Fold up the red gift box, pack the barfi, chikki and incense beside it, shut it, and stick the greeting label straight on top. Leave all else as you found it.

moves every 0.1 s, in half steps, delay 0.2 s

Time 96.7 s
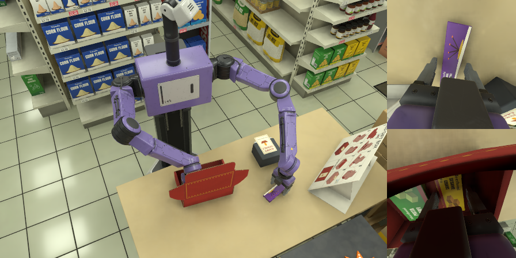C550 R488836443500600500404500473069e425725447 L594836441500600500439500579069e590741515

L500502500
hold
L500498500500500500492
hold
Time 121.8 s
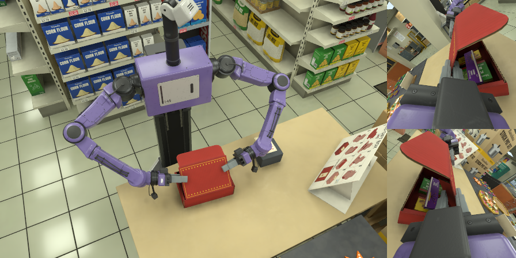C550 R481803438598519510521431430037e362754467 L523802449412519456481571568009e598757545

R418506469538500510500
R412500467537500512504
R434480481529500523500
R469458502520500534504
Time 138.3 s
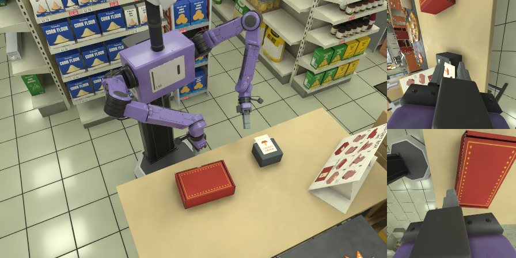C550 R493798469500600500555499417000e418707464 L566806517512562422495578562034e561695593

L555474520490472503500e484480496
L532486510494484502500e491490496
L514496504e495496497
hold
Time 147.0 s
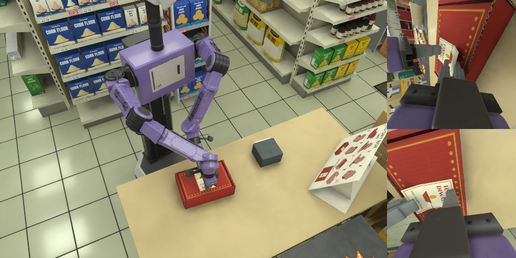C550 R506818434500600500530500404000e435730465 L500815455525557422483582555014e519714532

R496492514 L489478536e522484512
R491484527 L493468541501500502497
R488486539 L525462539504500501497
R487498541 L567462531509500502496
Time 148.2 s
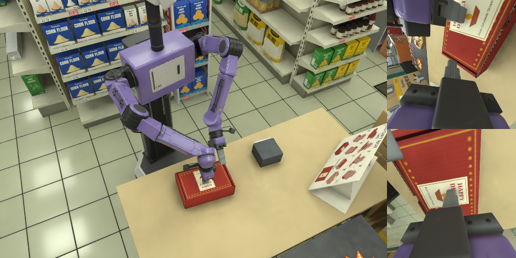C550 R503818443500600500529500404000e431724464 L529807456521569431480572566000e532702543

R492512529 L507500494
R496520516e497512497
R499518504e501514498
R499508502e497508497
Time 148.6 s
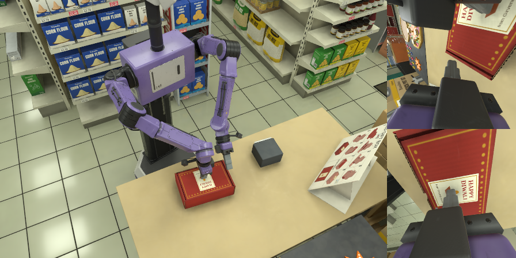C550 R502818448500600500529500404000e430722464 L532808453521571432479571567000e531703542

R496492514
R489480528
R488484539
R487496541
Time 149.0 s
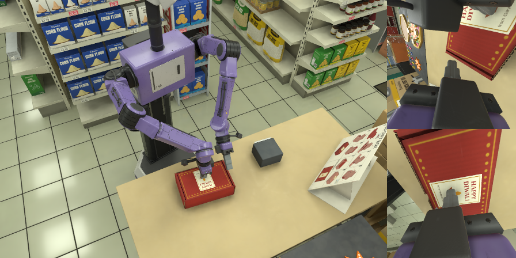C550 R501818450500600500529500404000e429723463 L532808453521571432479571567000e531703541

R490514530
R496522514
hold
R498506499
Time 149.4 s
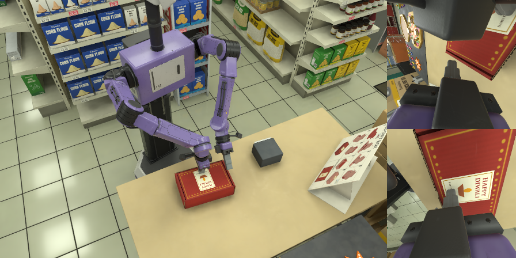C550 R499818456500600500529500404000e428719464 L532808453521570432479571567000e531703541

R477482486
R451458468
R422450443e416470482
R399464431e401480480 L498500501
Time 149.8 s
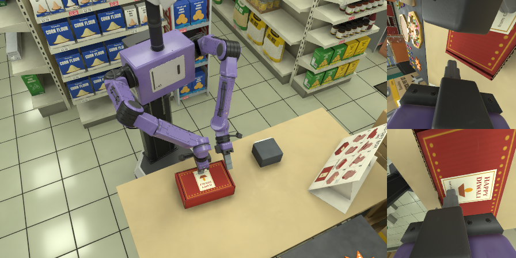C550 R497818455500600500530500404000e427719463 L532808453521570432479571567000e531703541

R388488426e399496481 L498512501
R393506430e411504486 L500526500
R423524449e441514490 L502538499
R456536471e475520493 L502542501
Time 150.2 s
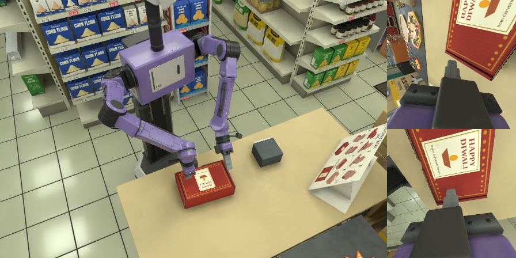C550 R481812443501600500529500404000e412715460 L532809453521571432479571567000e531704541

R484542488e500524494 L501544502
R496542495e509522495 L501542502
R500530500e512516497 L500530500
Re506510498
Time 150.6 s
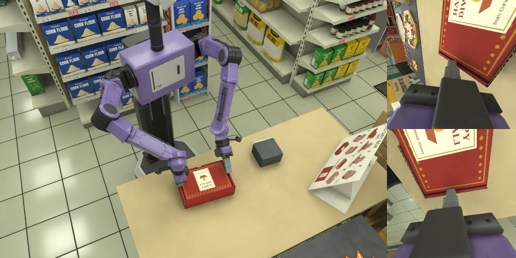C550 R473818438500600500529500404000e404718459 L532816453521571432479571567000e533709539

hold
hold
hold
hold
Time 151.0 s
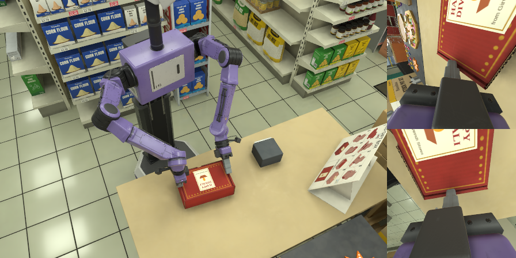C550 R473818438501600499529499404000e405719458 L532817453521569431479572566000e534712539

R498488501 L502484499
R496456499503500503521 L502450499504500501521
R492420500501500502500 L510416497
R480396502500500500540e456452514 L520398496502500499529e475420530
R455398504e433458515 L546410493e485440527
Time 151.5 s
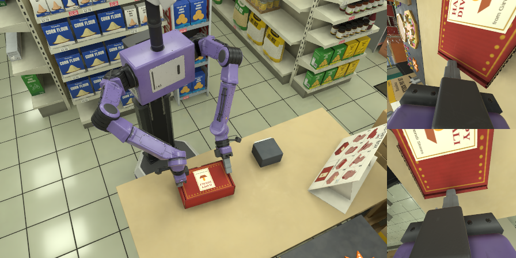C550 R473816438500600500529500404000e404717459 L532815452521570432479571567012e532709540

R434412502500500500520e416468518 L570430484500500500519e486460518
R418428496 L592448474e491478511
R415438495 L594458471e495490505
R439456498 L567470481e499496502
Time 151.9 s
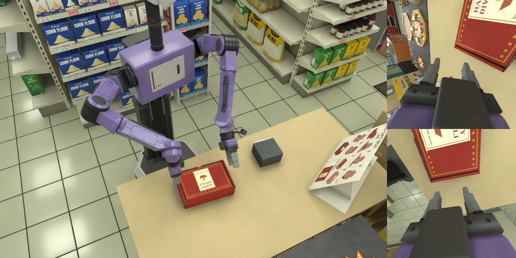C550 R467799438501600500529499404060e394710461 L539799451521570432479571567060e529698544

R468476503 Le500498500
hold
L504500501
hold
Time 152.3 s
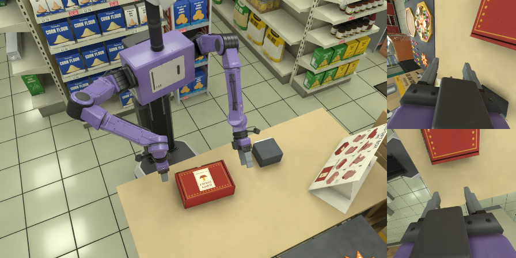C550 R456791437501600500530499404060e381708465 L551793448521571432479571567060e528696545

hold
hold
hold
L499500502
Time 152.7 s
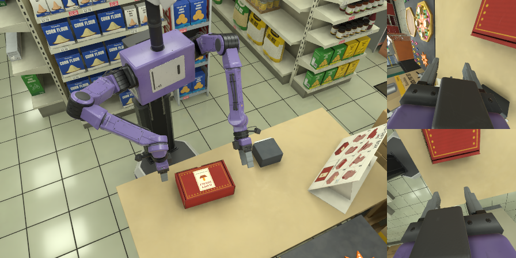C550 R455791437500600500530500404060e381708465 L552793448521571432479571567060e529696545

hold
hold
hold
hold
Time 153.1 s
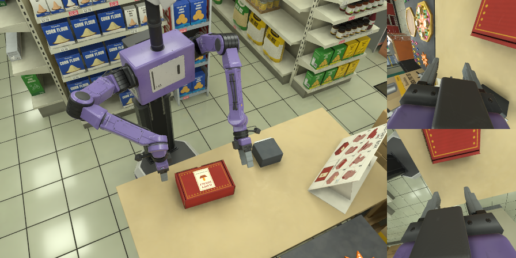C550 R455791437500600500529500404060e381708465 L552793448521570432479571567060e529696545

hold
hold
hold
hold
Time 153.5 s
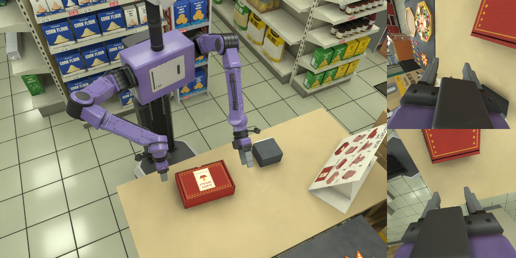C550 R455791437500600500529500404060e381708465 L552793448521570432479571567060e529696545

hold
hold
hold
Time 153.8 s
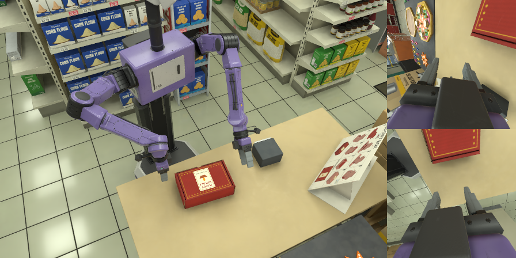C550 R455791437500600500530500404060e381708465 L552793448521570432479571567060e529696545

hold
hold
hold
hold
hold
hold
hold
hold
hold
hold
hold
hold
hold
hold
hold
hold
hold
hold
hold
hold
hold
hold
hold
hold
hold
hold
hold
hold
hold
hold
hold
hold
hold
hold
hold
hold
hold
hold
hold
hold
hold
hold
hold
hold
hold
hold
hold
hold
hold
hold
R500500500
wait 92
done
